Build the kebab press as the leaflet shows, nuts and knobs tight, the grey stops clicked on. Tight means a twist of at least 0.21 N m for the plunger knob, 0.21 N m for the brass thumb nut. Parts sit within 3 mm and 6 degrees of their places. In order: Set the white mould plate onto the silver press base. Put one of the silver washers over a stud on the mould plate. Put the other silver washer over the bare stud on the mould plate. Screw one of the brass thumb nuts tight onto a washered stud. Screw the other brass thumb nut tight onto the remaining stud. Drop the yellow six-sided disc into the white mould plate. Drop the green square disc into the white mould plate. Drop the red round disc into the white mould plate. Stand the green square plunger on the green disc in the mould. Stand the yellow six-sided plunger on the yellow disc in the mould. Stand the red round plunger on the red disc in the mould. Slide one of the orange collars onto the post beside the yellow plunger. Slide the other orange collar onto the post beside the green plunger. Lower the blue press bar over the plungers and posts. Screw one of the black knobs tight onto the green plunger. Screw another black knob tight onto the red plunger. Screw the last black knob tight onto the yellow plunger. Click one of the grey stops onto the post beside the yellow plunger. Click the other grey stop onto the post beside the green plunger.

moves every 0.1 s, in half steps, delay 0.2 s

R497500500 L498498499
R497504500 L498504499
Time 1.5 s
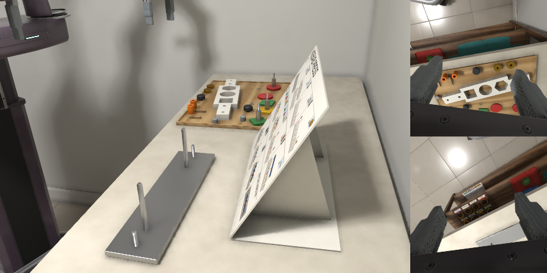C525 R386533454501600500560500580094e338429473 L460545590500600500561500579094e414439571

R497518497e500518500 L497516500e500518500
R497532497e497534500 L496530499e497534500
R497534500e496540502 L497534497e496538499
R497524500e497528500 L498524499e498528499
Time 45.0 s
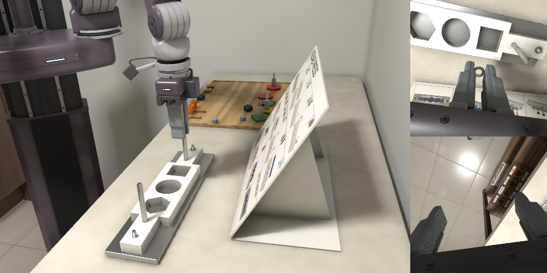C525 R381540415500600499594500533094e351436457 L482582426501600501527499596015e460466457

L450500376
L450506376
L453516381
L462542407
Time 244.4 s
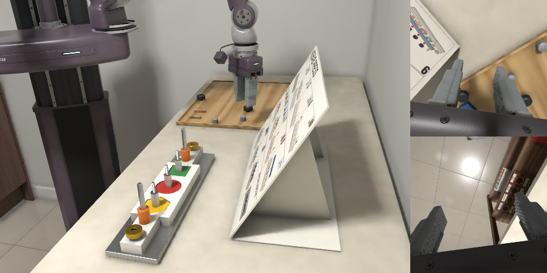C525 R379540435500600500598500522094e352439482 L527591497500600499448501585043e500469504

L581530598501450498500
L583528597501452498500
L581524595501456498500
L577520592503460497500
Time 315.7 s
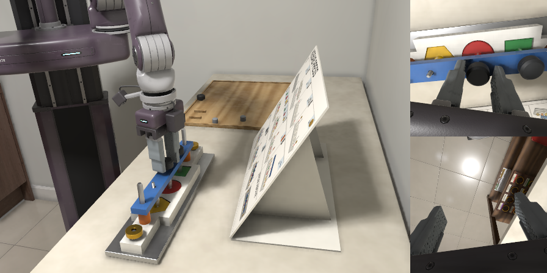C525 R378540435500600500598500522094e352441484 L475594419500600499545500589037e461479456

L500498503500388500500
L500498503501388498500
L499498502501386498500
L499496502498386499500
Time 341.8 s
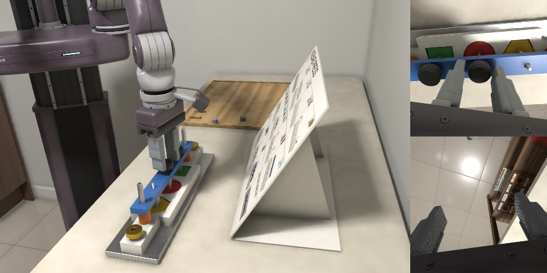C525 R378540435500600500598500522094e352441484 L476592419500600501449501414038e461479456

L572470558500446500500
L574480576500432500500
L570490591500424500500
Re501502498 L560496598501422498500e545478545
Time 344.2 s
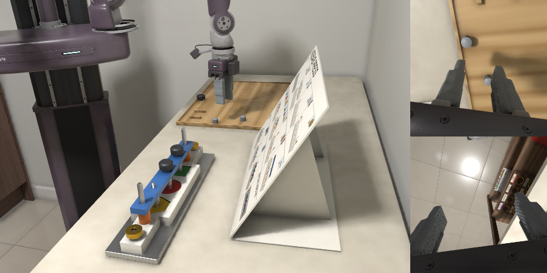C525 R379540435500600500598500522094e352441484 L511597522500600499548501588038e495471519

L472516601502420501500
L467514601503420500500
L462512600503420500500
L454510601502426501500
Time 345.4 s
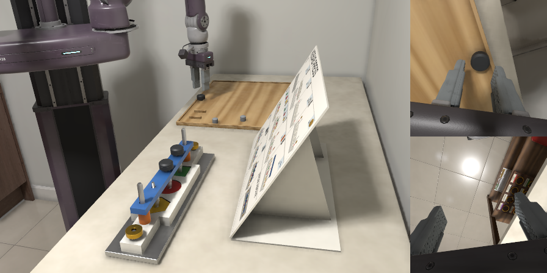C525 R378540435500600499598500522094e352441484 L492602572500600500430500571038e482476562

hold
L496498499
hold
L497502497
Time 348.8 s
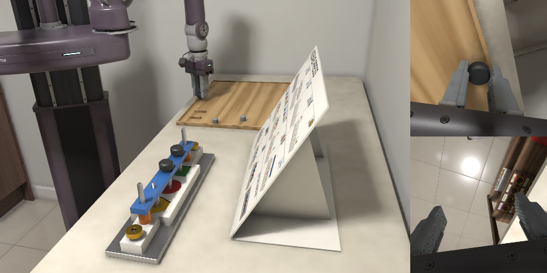C525 R378540435500600499598500522094e352441483 L492608571500600500429500571029e482483563

L545474406500510500500
Re500498500 L538470387500514500500e528474405
L529470373500516500500
L518470367500518500500
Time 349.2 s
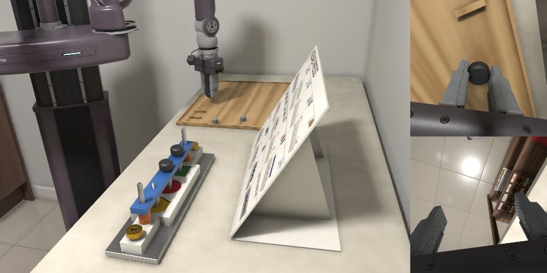C525 R379540435500600499598500522094e352441483 L501604555500600501434500575029e489478551

L510472365499518502500
L506474366497520500500
L499476365497520500500
L496476366499522502500
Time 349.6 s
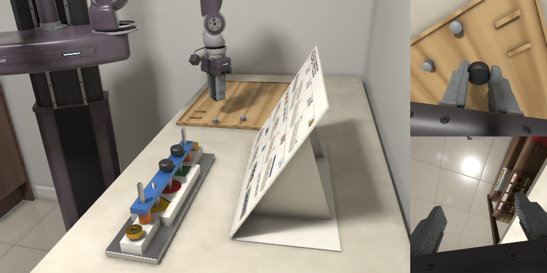C525 R378540435500600499598500522094e352441483 L506598528500600501444499583029e492472528

L494476364500522500500
L491476365498522499500
L484478366497522500500
L480480365496522502500
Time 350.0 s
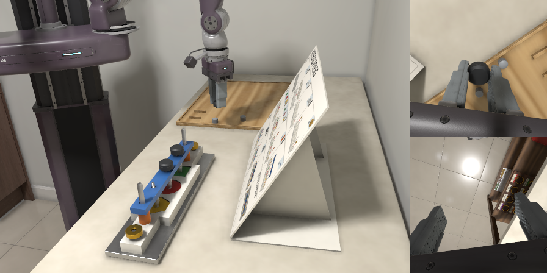C525 R379540435500600499598500522094e352441483 L506593500501600501458499591029e490468506

L479480367497522500500
L477480365497522500500
L473484367499522502500
L468486367497522503500
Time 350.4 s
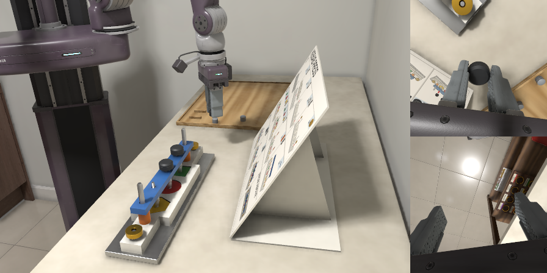C525 R379540435500600499598500522094e352441483 L502589472501600501473499596029e482466488

L465486368496522502500
L461488369497520500500
L456490371497520500500
L451494374497520500500
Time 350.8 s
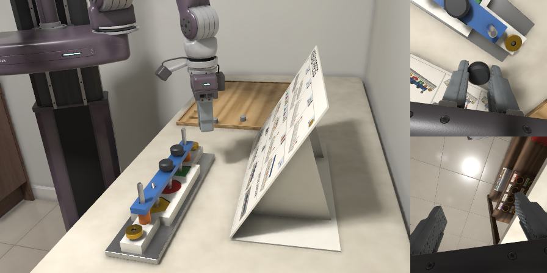C525 R378540435500600499598500522094e352441483 L496586444501600500488500599029e474468473

L443498378499518502500
L436504388499516502500
L434510402496514502500
L436514428496510502500
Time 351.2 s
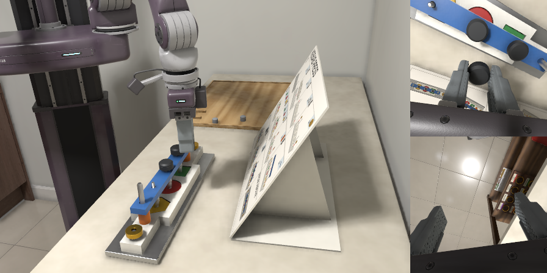C525 R378540435500600499598500522094e352441483 L485585418501600501501499600029e466474460

L443516450499508502500
L457514470
L471510485497504500500
L484504494497502500500
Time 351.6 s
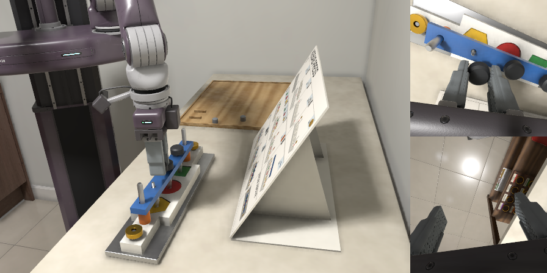C525 R378540435500600499598500522094e352441484 L473589404500600500509500600029e458481452

hold
hold
hold
hold
hold
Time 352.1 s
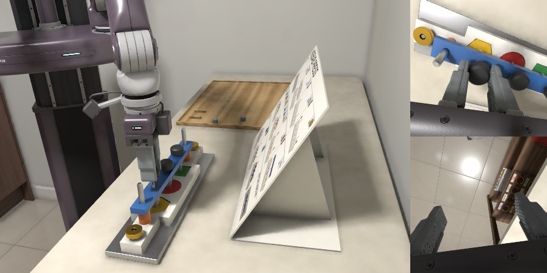C525 R378540435500600500598500522094e352441484 L470590403500600499510501600029e456483450

L499498504
hold
hold
L500498503
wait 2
L499502502
L500506500
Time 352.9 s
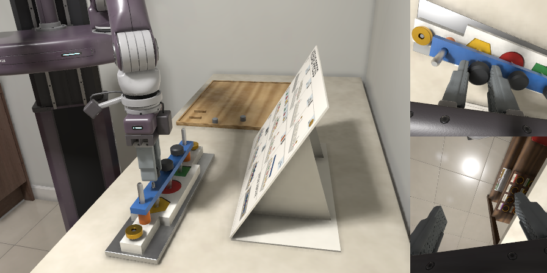C525 R378540435500600500598500522094e352441484 L470590403500600499510501600029e456483450

L500510500
L500510500
L499510502
L499506502
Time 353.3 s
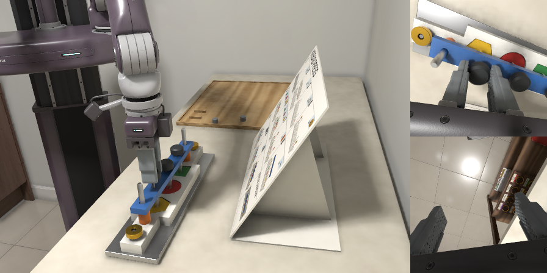C525 R378540435500600500598500522094e352441484 L471591403500600499510501600029e457484450

hold
hold
hold
L499500502
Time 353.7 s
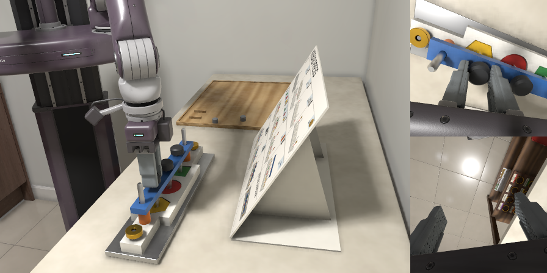C525 R378540435500600500598500522094e352441483 L470593403500600499510501600029e457485449

L499502502
L499504502
hold
L500502503
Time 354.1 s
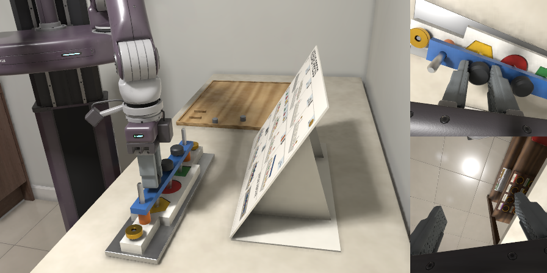C525 R378540435500600500598500522094e352441484 L470594403500600499510501600029e457486449

L500502503500508500500
L500502503500544500500
L499502502500586500500
L499502502500608500500
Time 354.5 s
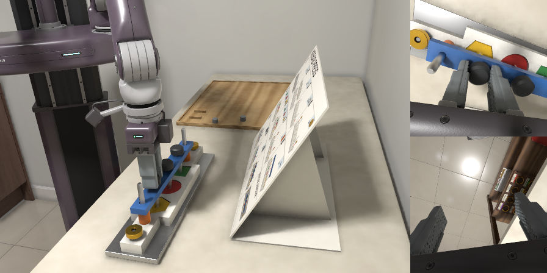C525 R378540435500600499598500522094e352441483 L470594403500600499515501599029e457486449

L499502502500614500500
L500502503500614500500
L500502503499612502500
L499502502499612502500
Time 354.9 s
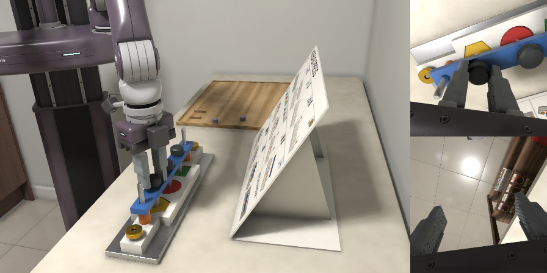C525 R378540435500600499598500522094e352441483 L470594403500600500579500561029e457486449

L499502502500614500500
L499502502500614500500
L499502502500614500500
L499502502500614500500
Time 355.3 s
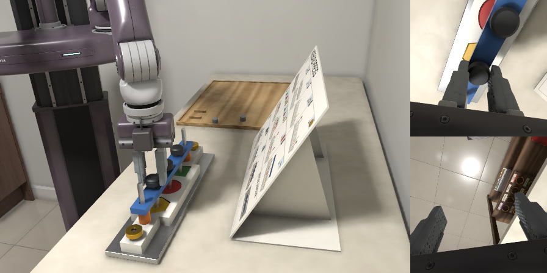C525 R378540435500600499598500522094e352441483 L471594402500600500599500485029e457486449

L499502502500614500500
L499502502502614501500
L499502502502612501500
L497502503499612502500
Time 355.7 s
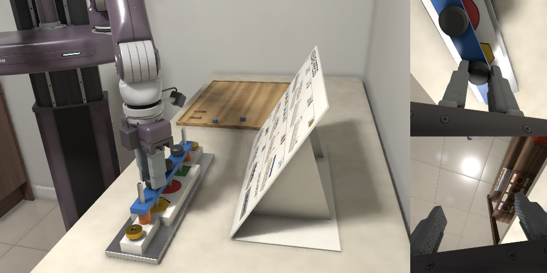C525 R378540435500600499598500522094e352441483 L471594402500600500557500418029e457487449

L497502503499614502500
L497502503502614501500
L497502503502614501500
L497502503500614500500
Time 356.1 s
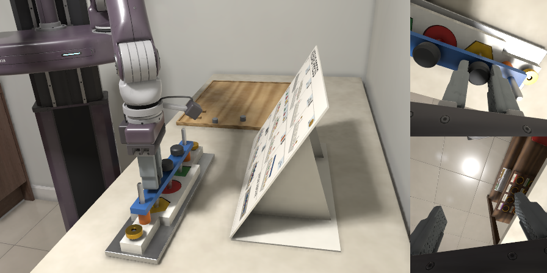C525 R378540435500600499598500522094e352441483 L471594402500600500479500402029e457487449

L499502504500606500500
L499502504502568501500
hold
L499502504500506500500
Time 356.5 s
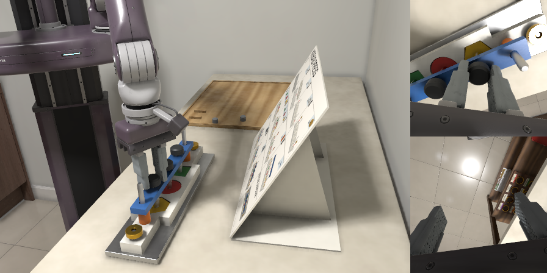C525 R378540435500600499598500522094e352441483 L470594402500600500418500443029e456487449

hold
hold
L499502502503500500510
L499502502503500500508
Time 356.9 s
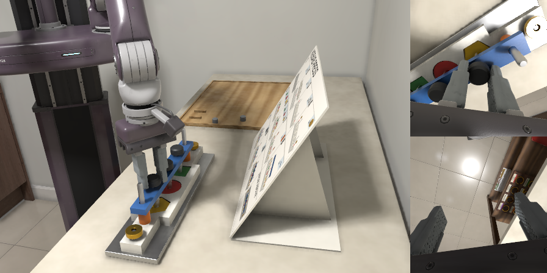C525 R378540435500600500598500522094e352441483 L470594402500600500415500448029e457486449

L499500504500500500500
hold
L500496503500492500500
L499498502500454500500
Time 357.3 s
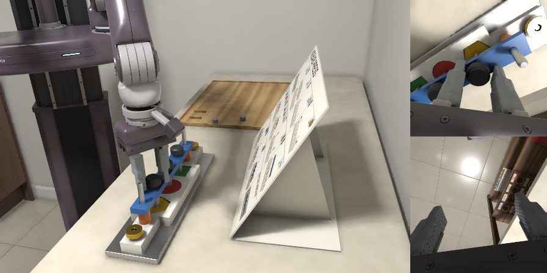C525 R378540434500600500598500522094e352441483 L470594403500600501415501447037e457487449

L499498502500414500500
L499498502500392500500
L499498502501388498500
L499498502501386498500
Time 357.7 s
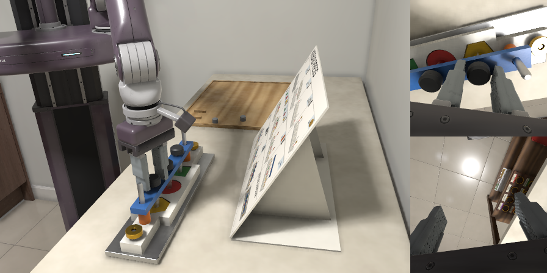C525 R378540435500600500598500522094e352441484 L470594403500600501443500417037e457487449

L499498502498386499500
L499498502498386499500
L499498502500388500500
L499498502500388500500
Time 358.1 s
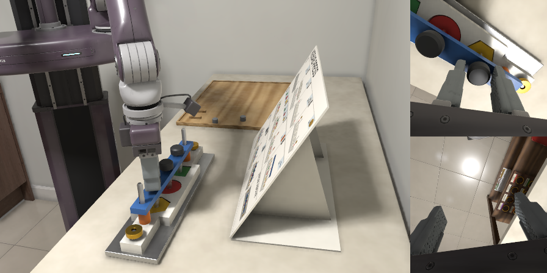C525 R378540435500600500598500522094e352441484 L470594402500600500522500403037e457487449

L500498503500388500500
L500498503500386500500
L499498502500386500500
L499498502500388500500
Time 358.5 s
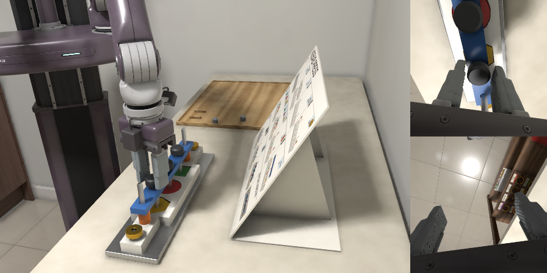C525 R378540435500600500598500522094e352441484 L470594403499600500586500450037e457486449

L499498502500388500500
L499498502500386500500
L499498502500386500500
L499498502500386500500
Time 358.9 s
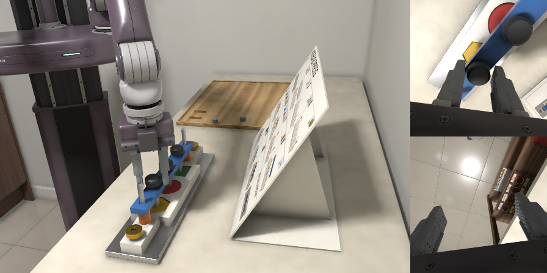C525 R378540435500600500598500522094e352441484 L470594402500600499596501529037e457486449

L500498503500386500500
L500498503500388500500
L499498502500388500500
L499498502500388500500
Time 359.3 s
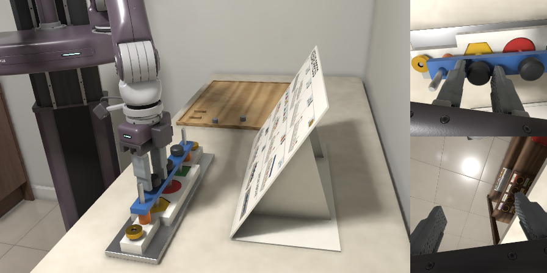C525 R378540435500600500598500522094e352441484 L470594403500600499543501590037e457486449

L499498502500388500500
L500498503500386500500
L500498503501386498500
L499498502501386498500
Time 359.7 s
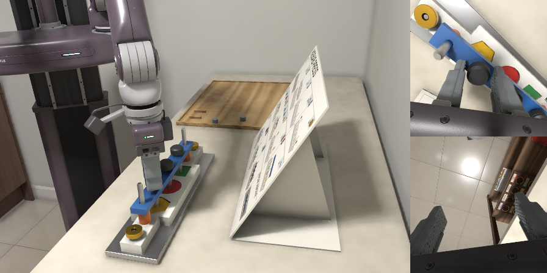C525 R378540435500600500598500522094e352441484 L470594403500600500464500593037e457486449

L499496502498388499500
L499496502498388499500
L500498503500394500500
L499498502500432500500
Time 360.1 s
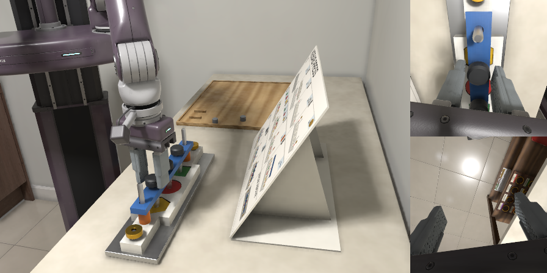C525 R378540435500600500598500522094e352441484 L471594403501600500407501537037e456486449

hold
L499498502
L500498503500500500463
hold
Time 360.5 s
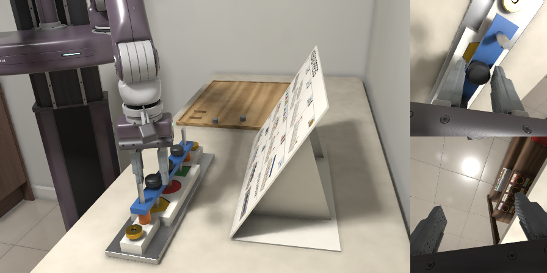C525 R378540435500600500598500522094e352441484 L470594403500600500400500497037e457486449

L499498502
hold
L499498502500508500500
L499500502500546500500
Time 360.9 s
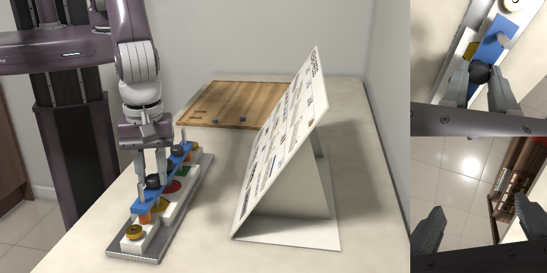C525 R378540435500600500598500522094e352441484 L471594403500600500400500497029e457486449

L499500502500588500500
L499500502500608500500
L499500502500612500500
L499500502499614502500
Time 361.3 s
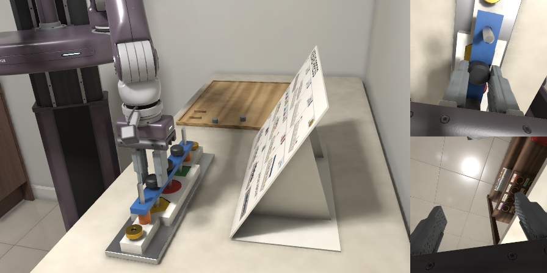C525 R378540435500600499598500522094e352441483 L471594403501600500408501538029e456487449

L499500502500614503500
L499500502502612501500
L499500502500614500500
L499500502500614500500
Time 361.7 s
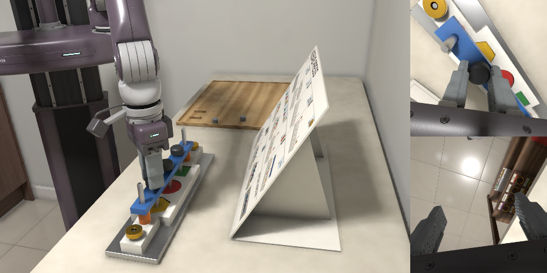C525 R378540435500600500598500522094e352441483 L471594402501600500465501594029e457486449

L499500502502612501500
L499500502502612501500
L497500503500614500500
L497500503500614500500
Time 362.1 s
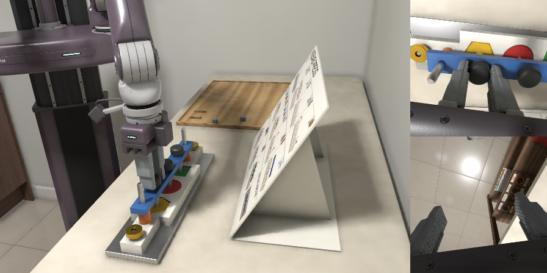C525 R378540435500600500598500522094e352441483 L471594402500600499544500590029e457486449

L497500503502614501500
L500500503502612501500
L500500503500614500500
L499500504500614500500
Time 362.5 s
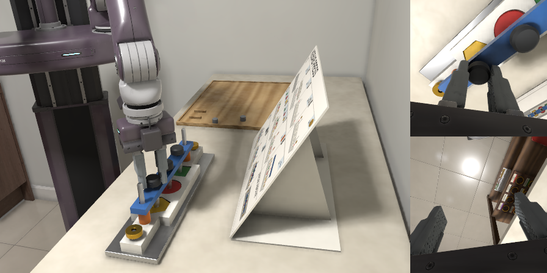C525 R378540435500600500598500522094e352441483 L470594402500600499596501528029e457486449

L497500503500614500500
L500500503500612500500
L500500503500612500500
L500500503500612500500
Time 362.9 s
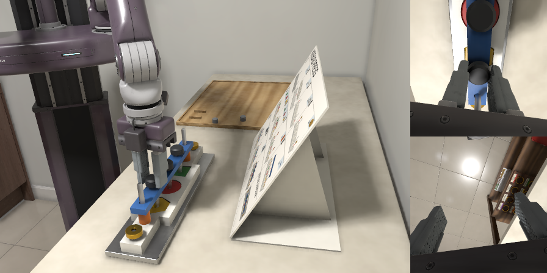C525 R378540435500600500598500522094e352441484 L470594402499600500586500448029e457486449

L500500503500614500500
L500500503500614500500
L500500503500614500500
L499500502500614500500
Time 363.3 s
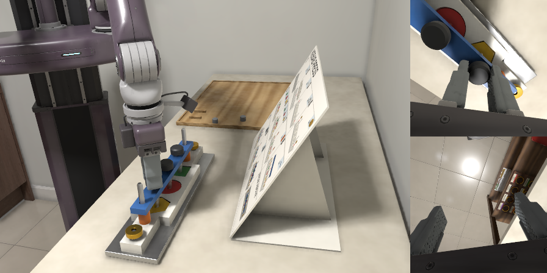C525 R378540435500600500598500522094e352441484 L470594403499600500521500402029e457487449

L499500502500614500500
L500500503500612500500
L500500503500604500500
L500500503500568500500
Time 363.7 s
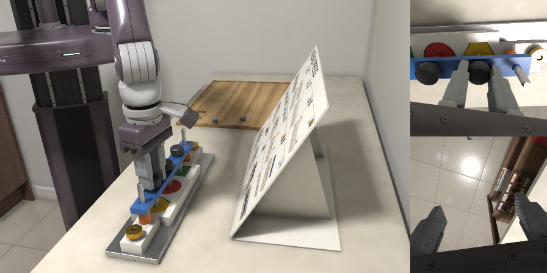C525 R378540435500600500598500522094e352441483 L470594403500600501442501418029e457487449

hold
L499500502500504500500
hold
L499500502500500500510
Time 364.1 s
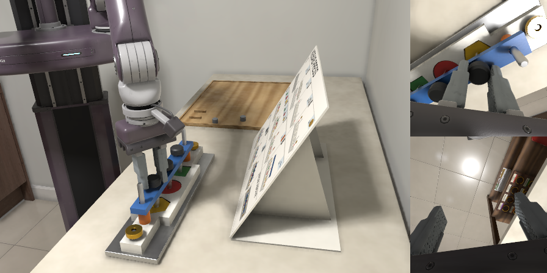C525 R378540435500600500598500522094e352441483 L470594403500600500415501447029e457487449

L500500503500500500508
hold
hold
L499498502500492500500
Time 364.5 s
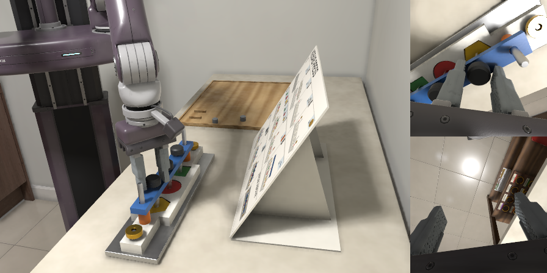C525 R378540435500600500598500522094e352441483 L471594403501600501415501448037e456487449

L499498502500454500500
L499498502500412500500
L499496502500390500500
L499498502500388500500
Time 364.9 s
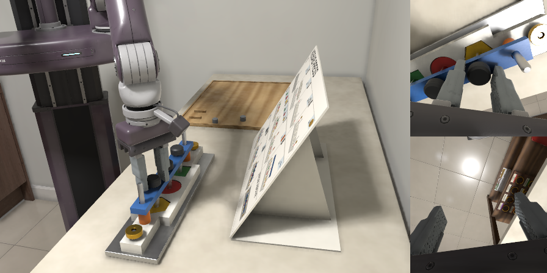C525 R378540435500600500598500522094e352441484 L470594403500600501428501430037e457487449

L499498502500388500500
L499498502501386498500
L499498502501386498500
L499498502498386499500
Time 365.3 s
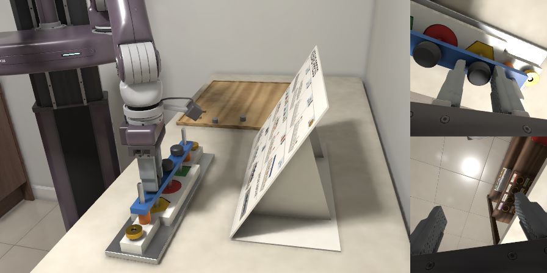C525 R378540435500600500598500522094e352441484 L470594403499600501501501400037e457487449

L499498502498388499500
L499498502500388500500
L499498502500386500500
L499498502500386500500
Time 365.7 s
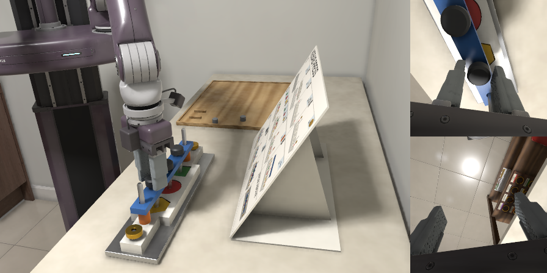C525 R378540435500600500598500522094e352441484 L470594403499600500574500433037e457487449

L499498502500386500500
L500498503500388500500
L500498503500388500500
L499498502500388500500
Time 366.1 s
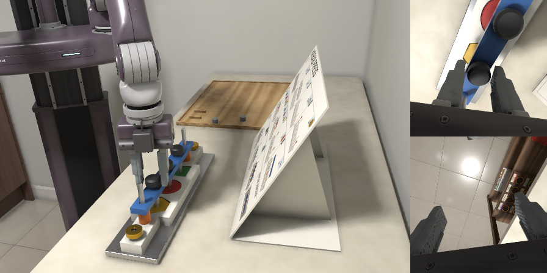C525 R378540435500600500598500522094e352441484 L470594403499600499600501510037e457487449

L499498502500386500500
L499498502500386500500
L499498502500386500500
L499496502500386500500
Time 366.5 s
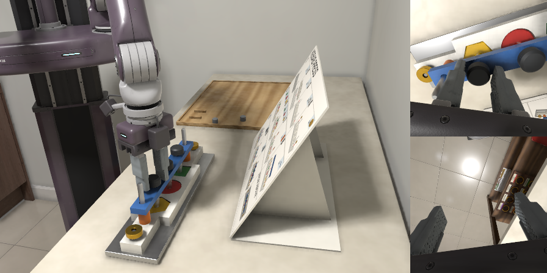C525 R378540435500600500598500522094e352441484 L470594403500600499561501579037e457487449

L499496502500386500500
L500498503501388498500
L500498503501388498500
L500498500498388499500
